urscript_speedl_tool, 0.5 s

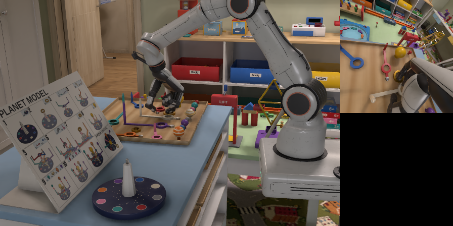R -51 569 1624, -24 95 -18, 77 30 56, 31, tips 23 31 157, 23 104 159, 9 61 106, -14 57 94, -30 55 85. Base. Camera 590, -1 33 94, 100 2 0

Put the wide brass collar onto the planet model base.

speedl(in_tool([0.001, 0.037, -0.036, -0.36, 0.38, 0.43]), a=5)
rq_move(199)
set_thumb([0.000, 0.000, 0.000])
set_index([0.000, 0.000, 0.001])
set_middle([0.000, 0.000, 0.000])
set_ring([0.000, 0.000, 0.000])
set_little([0.000, 0.000, 0.000])
set_base([0.000, 0.000, 0.000])
